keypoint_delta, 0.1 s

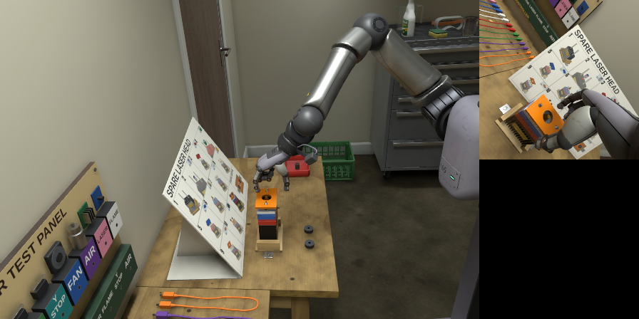R 27 564 832, 0 100 2, -100 0 3, 42, tips 13 1 105, 13 73 105, 5 37 62, -9 34 56. Base. Camera 734, -5 49 87, 100 10 0

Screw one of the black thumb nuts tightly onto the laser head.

R548492509489500497517500499t500512500i500493500m500500500r500500500 B500500500
